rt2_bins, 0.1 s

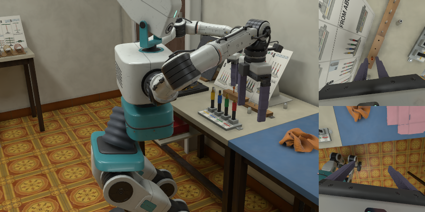R 306 -405 243, 0 0 -100, 0 -100 0, 128. L 563 251 92, 0 0 -100, -71 -70 0, 29. Base. Camera -241 -1393 718, 22 90 -39, 97 -24 -2

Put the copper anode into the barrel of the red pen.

0 128 128 128 128 128 128 0 128 128 124 128 128 128 212 128 128 128
